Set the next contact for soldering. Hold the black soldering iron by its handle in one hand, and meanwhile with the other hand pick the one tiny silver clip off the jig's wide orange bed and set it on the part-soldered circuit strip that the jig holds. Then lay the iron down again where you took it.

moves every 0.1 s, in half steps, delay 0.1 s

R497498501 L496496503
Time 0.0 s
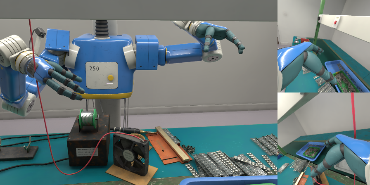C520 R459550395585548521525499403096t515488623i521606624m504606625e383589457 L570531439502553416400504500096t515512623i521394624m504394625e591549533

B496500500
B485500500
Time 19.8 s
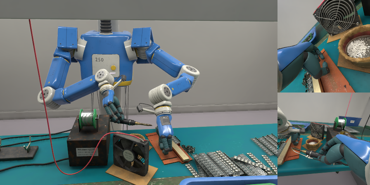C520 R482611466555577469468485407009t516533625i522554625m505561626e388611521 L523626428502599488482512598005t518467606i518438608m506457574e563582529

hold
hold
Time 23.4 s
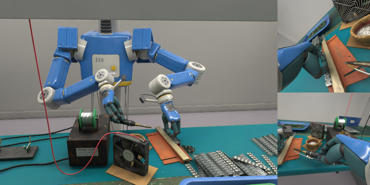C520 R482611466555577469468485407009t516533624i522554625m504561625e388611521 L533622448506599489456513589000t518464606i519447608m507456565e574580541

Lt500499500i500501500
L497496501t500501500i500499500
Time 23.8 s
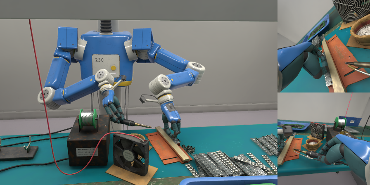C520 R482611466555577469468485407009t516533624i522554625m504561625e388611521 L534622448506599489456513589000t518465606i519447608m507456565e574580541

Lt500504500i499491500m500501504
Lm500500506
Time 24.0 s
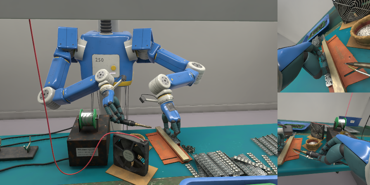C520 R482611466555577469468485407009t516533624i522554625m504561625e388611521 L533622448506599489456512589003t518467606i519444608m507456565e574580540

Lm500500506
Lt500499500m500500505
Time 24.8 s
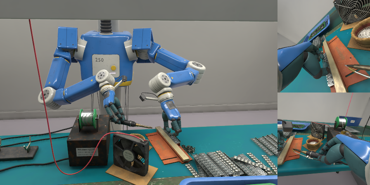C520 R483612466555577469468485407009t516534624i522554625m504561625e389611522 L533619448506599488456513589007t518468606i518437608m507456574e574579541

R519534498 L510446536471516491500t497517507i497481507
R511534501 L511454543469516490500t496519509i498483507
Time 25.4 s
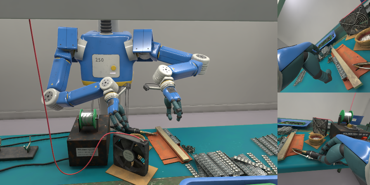C520 R487620465555577469468485407009t516534624i522554625m504561625e391614524 L537606457511591461472541587038t515490615i515417616m507456574e584571558

L509464537471516491500e521448563
Rt499510497i499497499m500494498 L505470531477514492500e516454552
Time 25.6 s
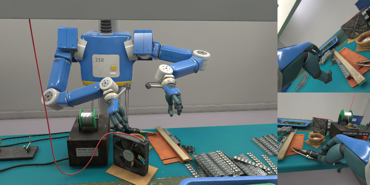C520 R487620465555577468468485407009t516534624i522554625m504561625e391614524 L538602461511586451478551583040t515491616i515416616m507456574e587566565

Rt500499500i500499500m500499500 L503478521485510495500
Rt500498500i500502500m500502500 L503486512490506498500
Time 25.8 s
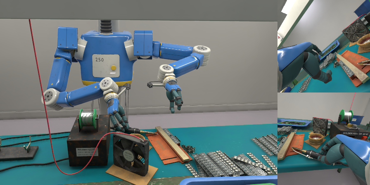C520 R487620465555577468468485407010t516533625i522555625m504562626e391614524 L539599464511581443484558580040t515491616i515416617m507456574e588561570

Rt500496500i500504500m500504500
Rt500491499i500515499m500510499
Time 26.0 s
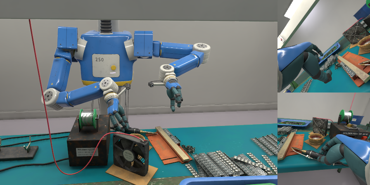C520 R487620465555577468468485407013t516531625i522555625m504563626e391614524 L539598465510579440486561578040t515491616i515416617m507456574e589559572

Rt499486499i500517499m500512499
Rt500491500i500519500m500507500
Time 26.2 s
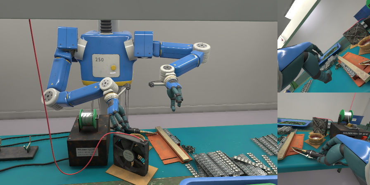C520 R487621465555577469468485407020t516528625i522560625m504567626e391614524 L540598465510579439486562578040t515491616i515416617m507456574e589559573

R499496502t500496500i500508500
Rt500501500i500501501 L496496503
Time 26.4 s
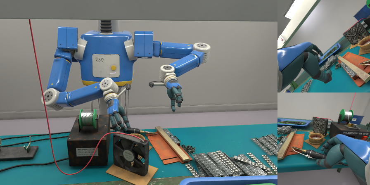C520 R487621465555577469468485407038t515520624i522573625m504574625e391614524 L540598465510579439486562578040t515491616i515416617m507456574e589559573

Rt500501500
R499492502t500499500i500499500m500501499
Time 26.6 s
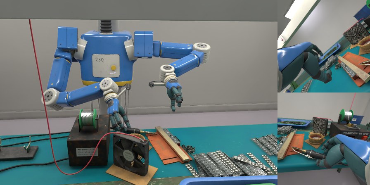C520 R487621465555577469468485407039t515520624i522575625m504574626e391614524 L539598465510579439486562578040t515491616i515416617m507456574e589559573

R497486501t500499500m500501500
R496474503e499488488
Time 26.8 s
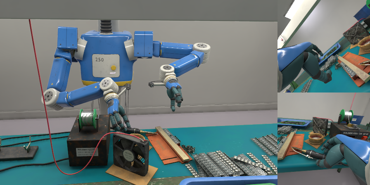C520 R487620465555577469468485407039t515519624i522574625m504574625e391614524 L539598465510579439486561578040t515491616i515416617m507456574e589559573

R493458506
R488438512t500490500i499510500m500510500
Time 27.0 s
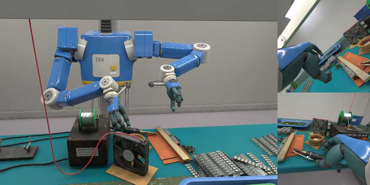C520 R487618465555577469468485407040t515519624i522574625m504575625e391613523 L539598465510579439486561578040t515491616i515416617m507456574e589559573

R482420520
R477414525e499476478
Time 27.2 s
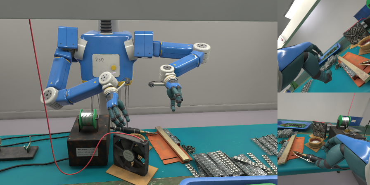C520 R486612466555577469468485407050t515515624i521579625m504580626e391612522 L539598465510579439486561578040t515491616i515416617m507456574e589559573

R477420527i500503500
R481438522
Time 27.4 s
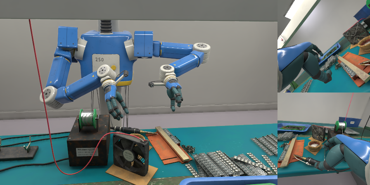C520 R484604468555577468468485407059t515510624i521584625m504584625e391610520 L539598465510579439486561578040t515491616i515416617m507456574e589559573

R486456516
R493474510
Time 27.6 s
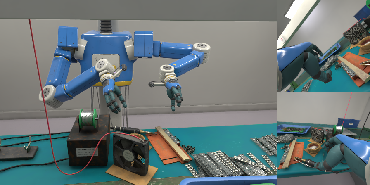C520 R482599470555577469468485407060t515509624i521584625m504585625e391608518 L539598465510579439486561578040t515491616i515416617m507456574e589559573

hold
hold
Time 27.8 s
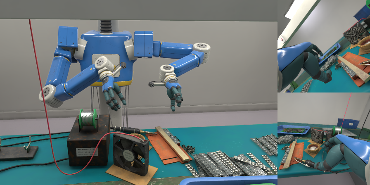C520 R482597471555577469468485407060t515509624i521584625m504585625e392607518 L539598465510579439486561578040t515491616i515416617m507456574e589559573

R497498501
hold
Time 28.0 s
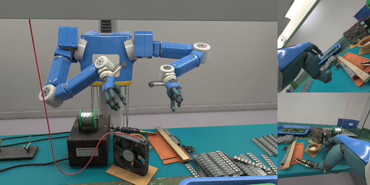C520 R482596471555577469468485407060t515509624i521584625m504585625e392607518 L539598465510579439486561578040t515491616i515416617m507456574e589559573

hold
hold
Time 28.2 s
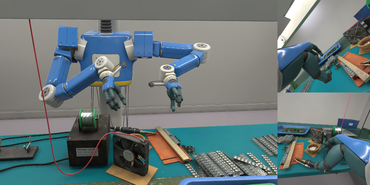C520 R481597471555577469468485407060t515509624i521584625m504585625e392607518 L539598465510579439486561578040t515491616i515416617m507456574e589559573

hold
hold
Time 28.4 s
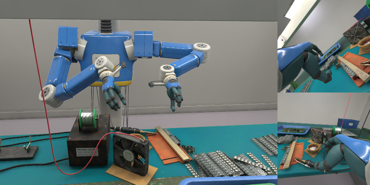C520 R481597471555577469468485407060t515509624i521584625m504585625e392607518 L539598465510579439486561578040t515491616i515416617m507456574e589559573

hold
hold
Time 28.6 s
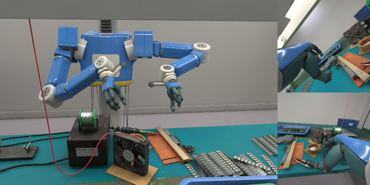C520 R481597471555577469468485407060t515509624i521584625m504585625e392607518 L539598465510579439486561578040t515491616i515416617m507456574e589559573

done
